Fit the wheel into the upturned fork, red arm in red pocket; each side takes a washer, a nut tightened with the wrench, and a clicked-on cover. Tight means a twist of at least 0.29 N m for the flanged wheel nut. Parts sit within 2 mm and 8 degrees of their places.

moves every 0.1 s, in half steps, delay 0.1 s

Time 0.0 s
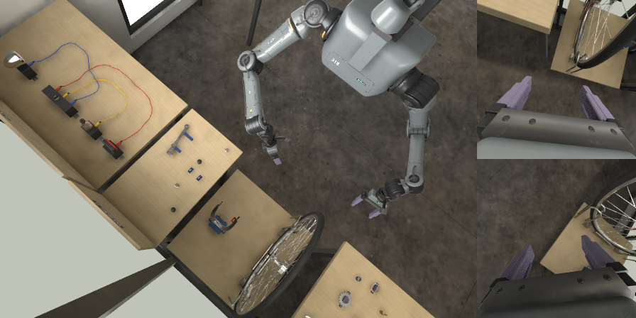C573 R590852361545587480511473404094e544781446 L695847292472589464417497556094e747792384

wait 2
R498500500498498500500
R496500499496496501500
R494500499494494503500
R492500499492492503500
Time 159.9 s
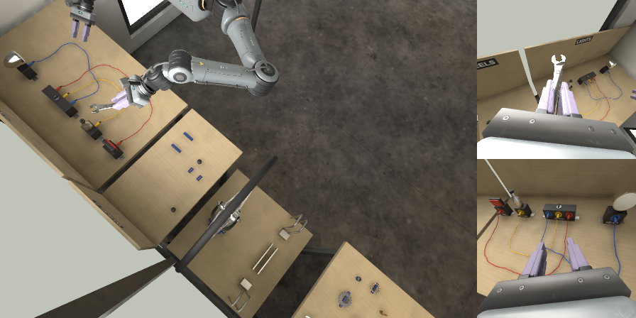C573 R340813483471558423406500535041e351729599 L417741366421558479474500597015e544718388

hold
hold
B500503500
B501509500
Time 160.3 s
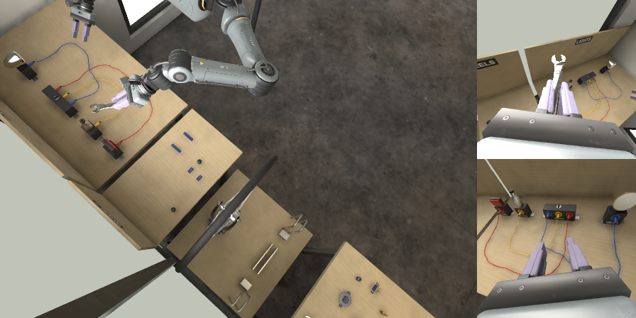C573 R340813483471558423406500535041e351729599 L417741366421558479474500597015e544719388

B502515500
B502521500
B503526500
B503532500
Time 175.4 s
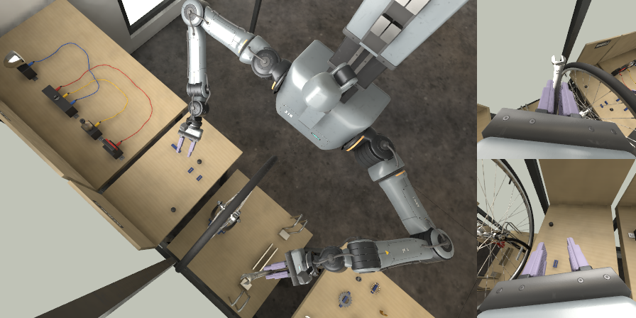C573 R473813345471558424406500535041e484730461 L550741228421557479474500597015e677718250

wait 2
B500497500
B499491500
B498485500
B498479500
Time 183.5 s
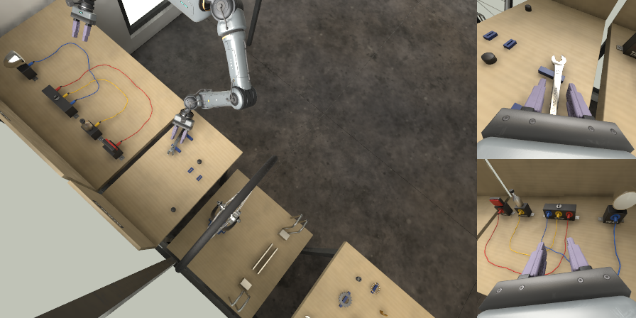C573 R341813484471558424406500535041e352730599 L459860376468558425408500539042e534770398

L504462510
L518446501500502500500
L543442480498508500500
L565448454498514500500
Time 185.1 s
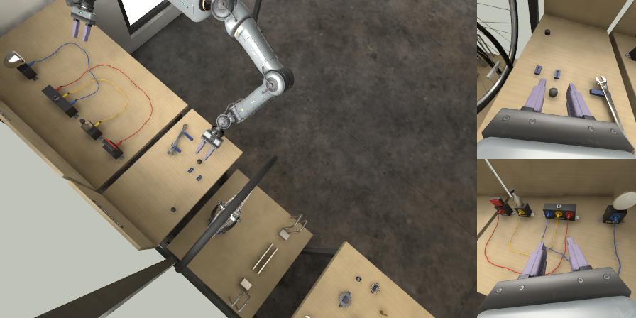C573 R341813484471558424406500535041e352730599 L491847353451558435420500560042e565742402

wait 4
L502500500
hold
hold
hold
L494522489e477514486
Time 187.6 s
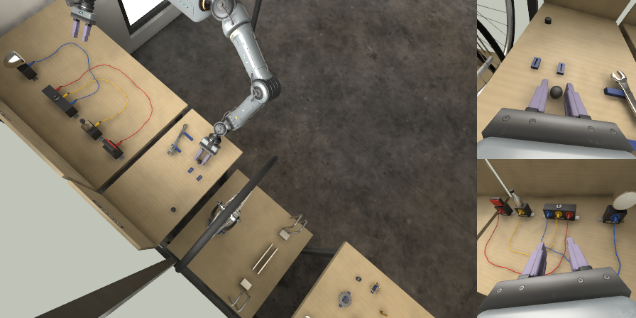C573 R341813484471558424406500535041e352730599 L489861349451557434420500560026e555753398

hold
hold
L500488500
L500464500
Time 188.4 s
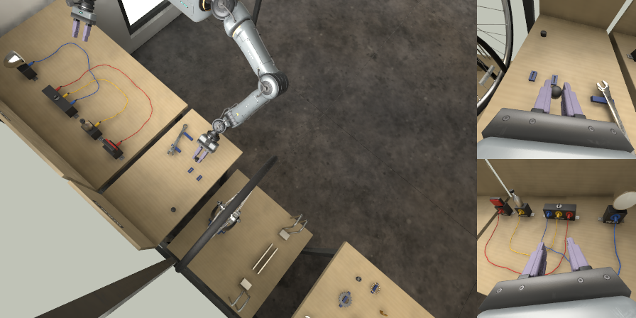C573 R341813484471558424406500535041e352730599 L484847348448557436422501563023e560745399

L426402494500518500500
L424402495500520500500
L426402494502520500500
L428402496502518500500
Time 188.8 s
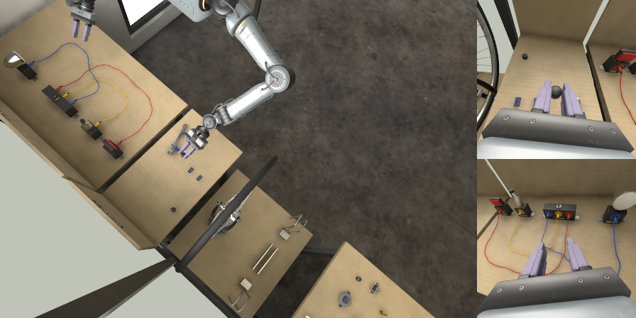C573 R341813484471558424406500535041e352730599 L468826347440557444432501573023e566736401

L427400502500518500500
L430398508500518500500
L433398511500518500500
L434398515500518500500
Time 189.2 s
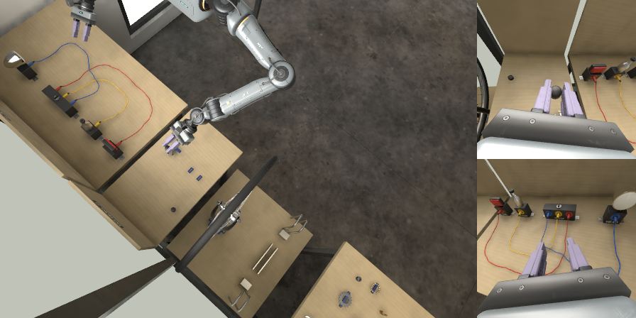C573 R341813484471558424406500535041e352730599 L453803348433557453443501582023e566732401

L435398521500518500500e483478483
L438398527502518500500e478476479
L440396530502518500500e474476478
L443396534500516500500
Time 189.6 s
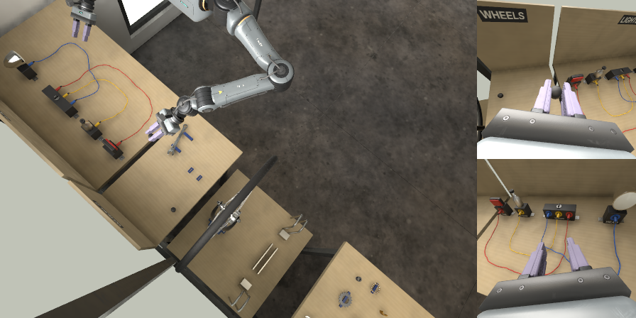C573 R341814484471558424406500535041e352729599 L439781353427558463454500589023e562727398

L443396536500516500500
L443398534500518500500
L445400532500516500500
L450408531500514500500
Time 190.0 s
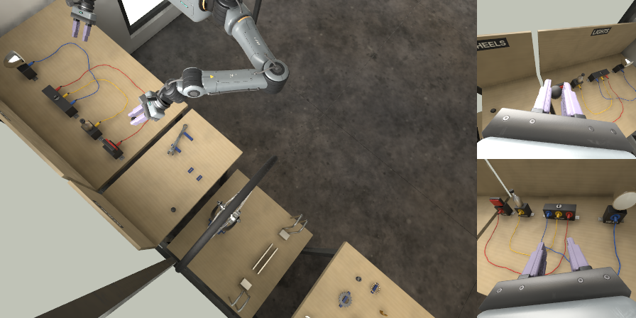C573 R341813484471558424406500535041e352730599 L426758361423557472466501594023e555722393

L458424527500512500500e463466484
L469442520500510500500
L480464514500506500500
L491486506
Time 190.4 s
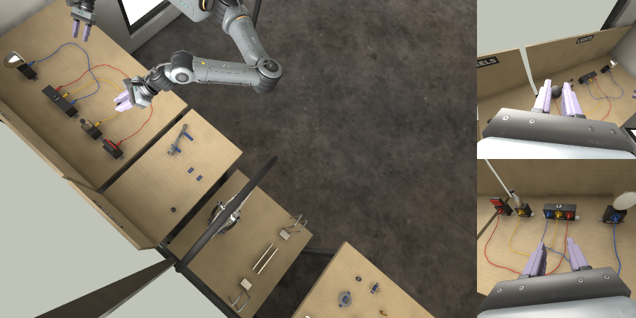C573 R341813484471558424406500535041e352730599 L418742366421557478474501597023e547715389

hold
hold
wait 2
B500502500
B501506500
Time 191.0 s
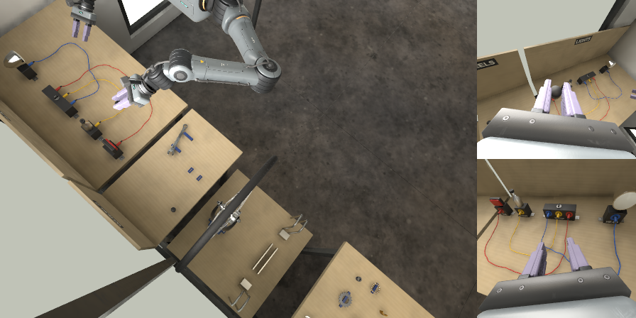C573 R341813484471558424406500535041e352730599 L418741367421557479474501597023e545715389

B501511500
B502517500
B502524500
B503530500
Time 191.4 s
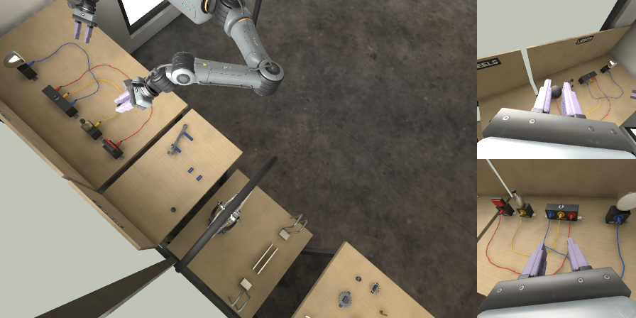C573 R344813481471558424406500535041e355730596 L421742364421557479474500597023e549715386

B504535500
B504540500
B504545501
B505549501
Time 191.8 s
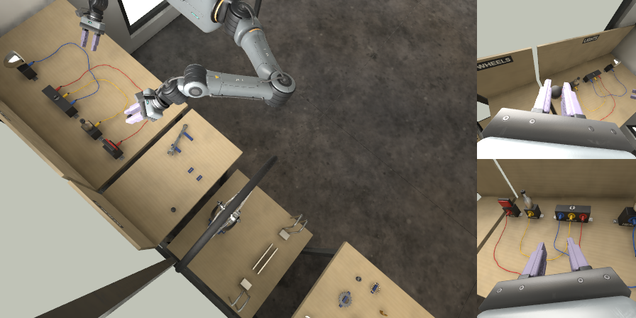C573 R354813469471558424406500535041e366730585 L431741353421557479474501597023e559715375

B505553500
B506558500
B506561500
B507564500
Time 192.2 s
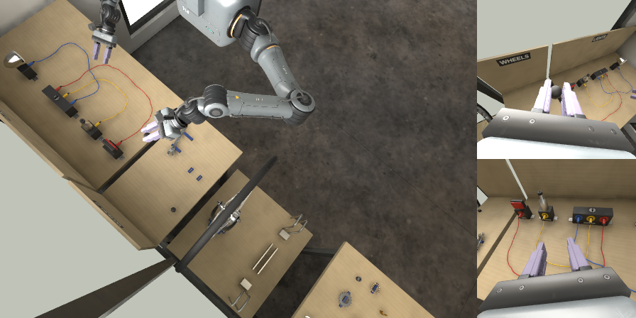C573 R370813453471558424406500535041e382730568 L448742336421557479474500597023e576715358

B507566500
B507569501
B507570501
B507571500
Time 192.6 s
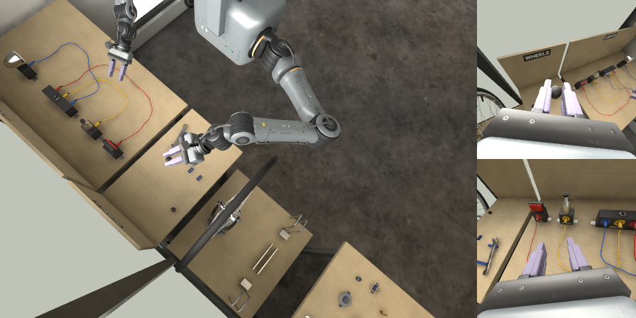C573 R391813431471558424406500535041e402730547 L468741314421557478474500597023e596715337

B507572500
B507572500
B507572501
B507571501
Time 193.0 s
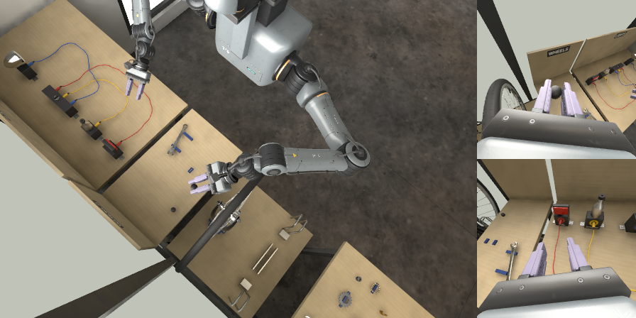C573 R413813408471558423406500535041e425730524 L491741291421557478474501597023e619715314

B507569500
B507567500
B506565500
B506562500
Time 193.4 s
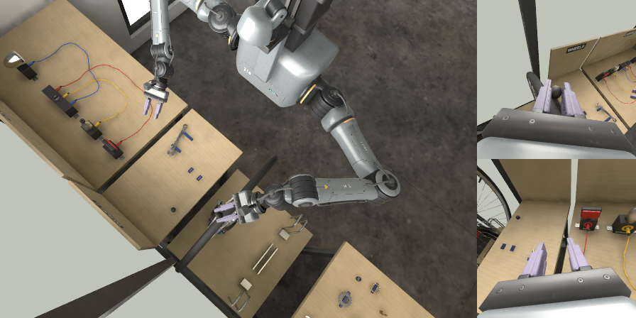C573 R435813386472558423406500535041e446730501 L513741269421557478474501597023e640715292

L500500502 B506559500
B506555501
B505551501
B504546500
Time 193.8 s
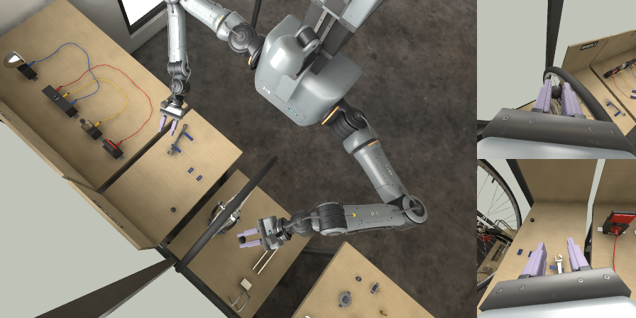C573 R454813366472558423406500535041e464730482 L531741250421557478474501596023e659715273

B504541500
B504536500
B503531500
B503526500
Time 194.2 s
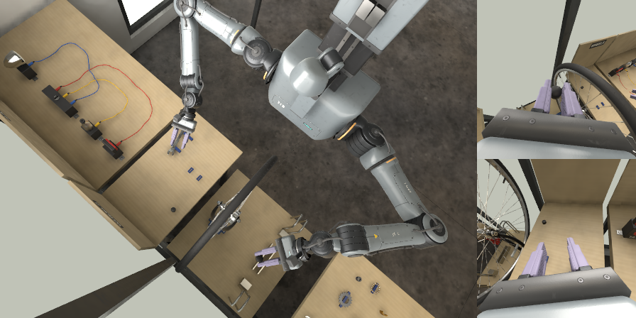C573 R467813353472558423406500534041e477730469 L545741237421557478474501596023e672715260

B502520500
B501514500
B501507500
hold
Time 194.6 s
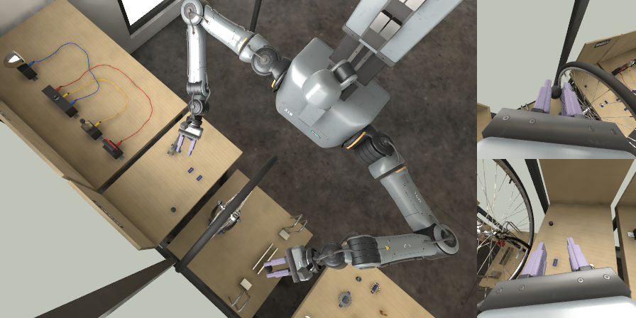C573 R473813346472558423406500535041e484730462 L551741230421557478474501596023e679715253

hold
hold
hold
hold
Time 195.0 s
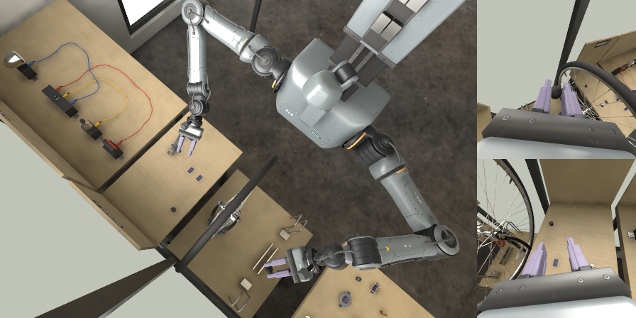C573 R473813346472558423406500534041e484730462 L551741230421557478474501596023e679715253

hold
R498506488 L498524502511494502500
R496512474 L495550507521486506500
R492518463500502500500 L491574510532480509500
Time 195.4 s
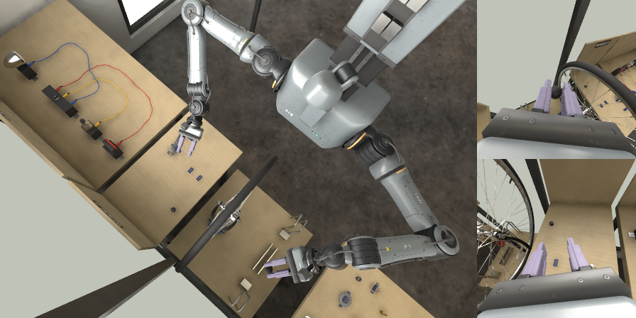C573 R473814345472558423406500534041e484730461 L551743230421558479472497596023e679715253

R490520455 L492590512540478511500
R489524445500502500500 L490602514545474513500
R488528439500502500500 L491606516547472514500
R487532437500502500500 L491606520547472514500e502538500
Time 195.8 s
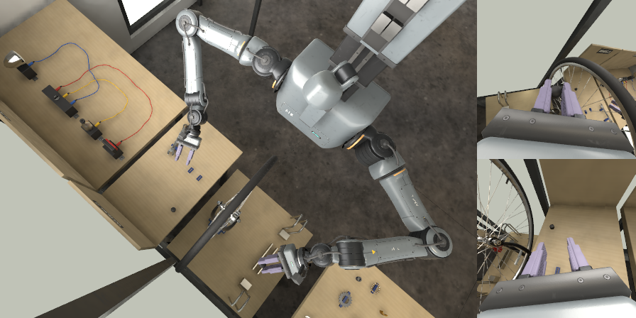C573 R471819335471558424407500536041e478736452 L549762232420557482457468585023e679723252

R487532435500502500500 L495606521547472514500e496534501
R487532433 L498602527547472514500
R487530433500502500500 L502598536549472514500
R487530433500504500500 L508594545549472514500
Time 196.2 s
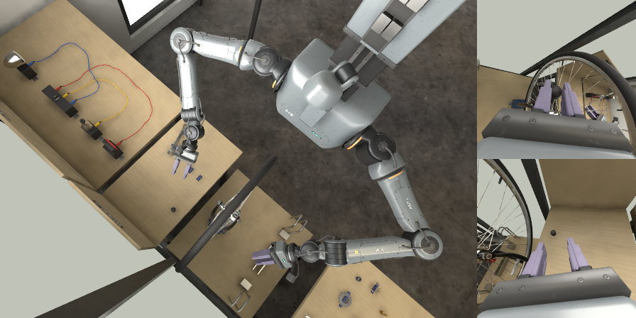C573 R468826321470558424407500537041e473745437 L548786237418555485447437556023e679732252

R487532435 L511592551547472512500
R489532435500502500500e494528430 L516590558547472512500
R487532435500502500500 L517588564547472514500
R487528437500504500500 L520586570547472514500
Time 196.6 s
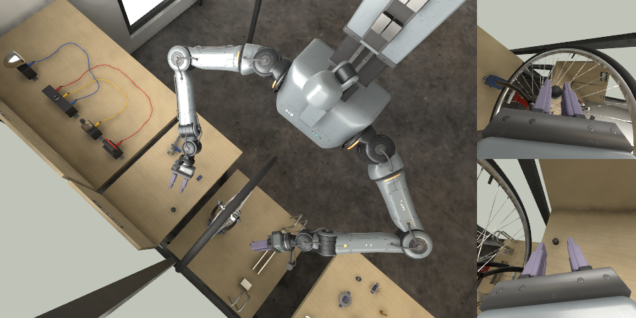C573 R465833306469558425408500539041e471752423 L550806248416552487446418517023e680742254

R488528443 L522582571547472514500e496548513
R490530455 L522580571547474512500
R493530469 L517574564542476511500
R497530484 L501562553532482509500
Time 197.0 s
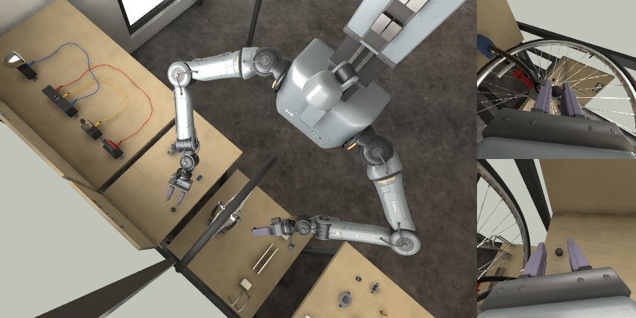C573 R462839293467558425408500540041e472758410 L555824264414549487456414475023e679753257

R499528494 L482544538519488507500
R500526500 L469526521509494503500
R500522500 L467514512
R500514500 L481506505
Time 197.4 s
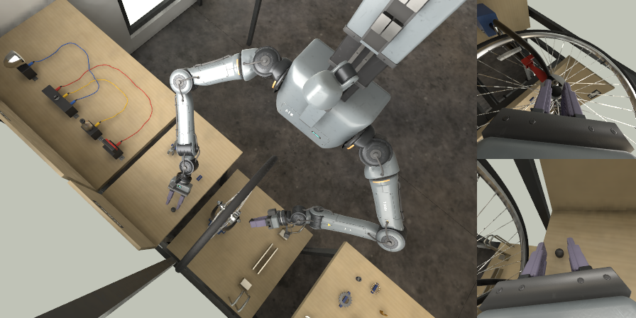C573 R462845291467558425408500540041e474761406 L552835273413547486463418456023e674763259

hold
L500500500
hold
hold
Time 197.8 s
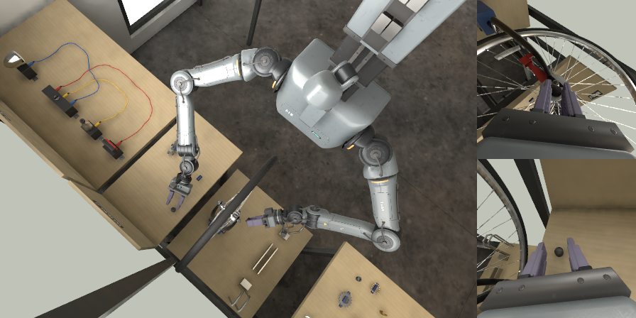C573 R462847291467558425408500540041e474762405 L550836273413547486463418457023e672764259

hold
R496520489
R494540477500502500500
R494548477
R495546485
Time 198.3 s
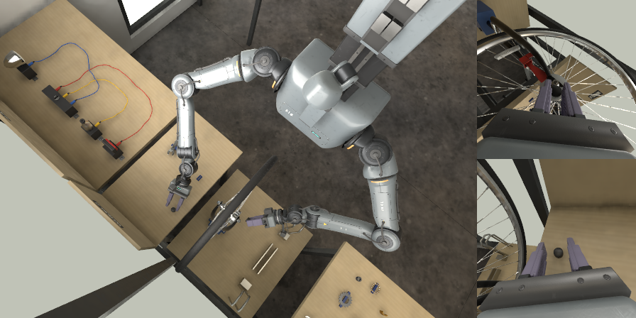C573 R461852289467558425409500541041e476765402 L549836273413547486463418457023e671764259

R497540494
R500530498
R500514500
hold
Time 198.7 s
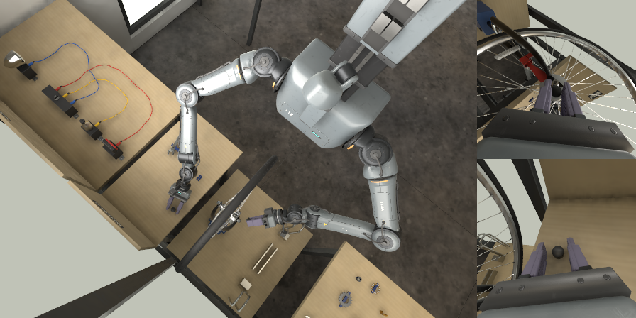C573 R460860286467558425409500541041e480770397 L550836273413547486463418457023e672764259

hold
R500500500
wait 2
R500500500500500500460
R500500500498500500460
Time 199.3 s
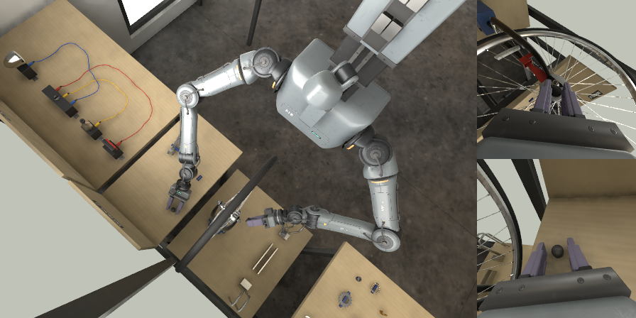C573 R460861287467558425409500541041e480771397 L550836273413547486463418457023e672764259

R500500500498500500460
hold
hold
R500500498500500500472
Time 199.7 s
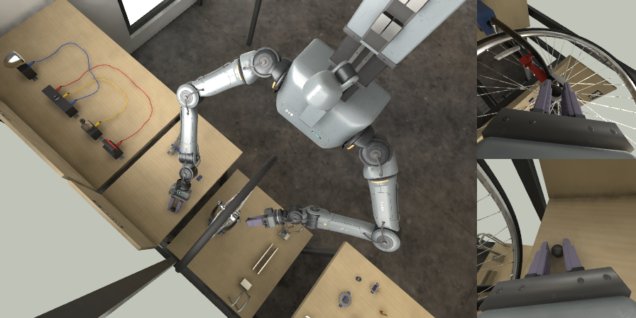C573 R460861287466557425409500541023e480771397 L550836273413547486463418457023e672764259

hold
R500500500
R500488500
R500464500
R507452505499504492500
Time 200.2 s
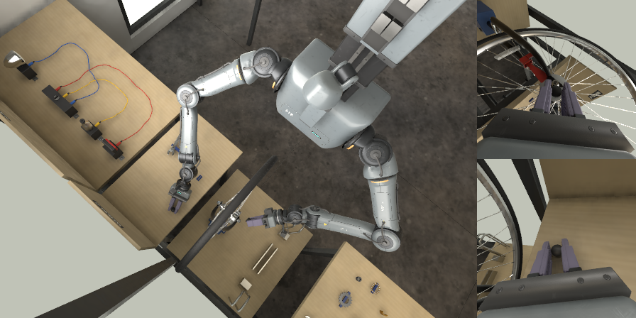C573 R460860287466557425409500541022e480770397 L550836273413547486463418457023e672764259

R523456514496510476500
R539466524492516463500e484480539
R549476528488520455500
R554480529486522452500
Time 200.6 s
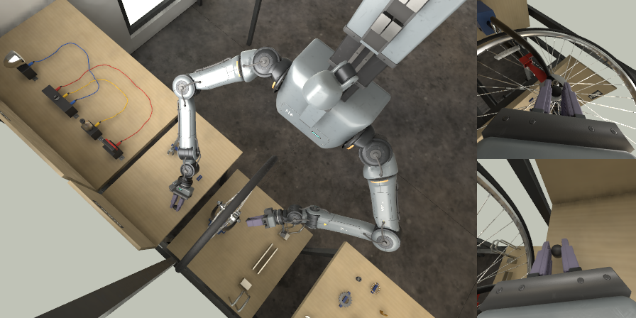C573 R465851289470559425413516547022e476765404 L550836273413547486463418457023e672764259

R556480531487522449500
R554480529487522447500
R554480529485522448500
R556480529485522450500
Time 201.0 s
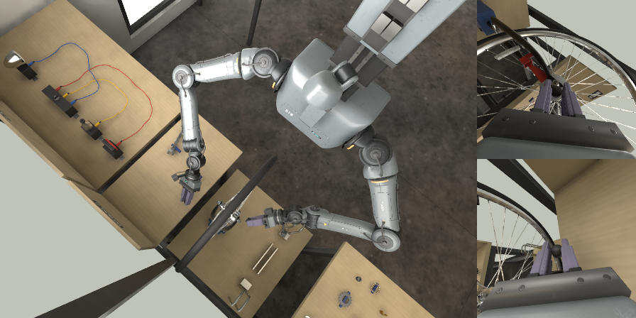C573 R477846296480561423436551557022e476765414 L550836273413547486463418457023e672764259

R556480529487522449500
R553478527487522449500
R551478528487522449500
R554478529487522449500e506496535
